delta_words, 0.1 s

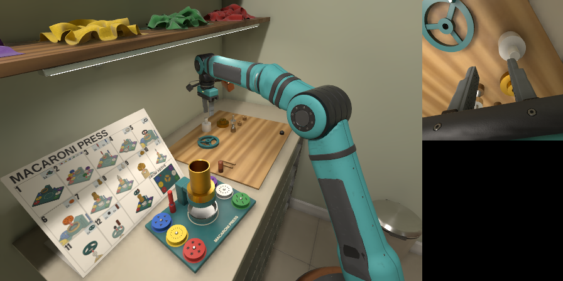R -29 430 966, 1 100 -1, -56 1 83, 40. Camera 559, -2 52 85, 100 4 0

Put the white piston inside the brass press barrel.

R left 14 down 17 away 32 ccw 1
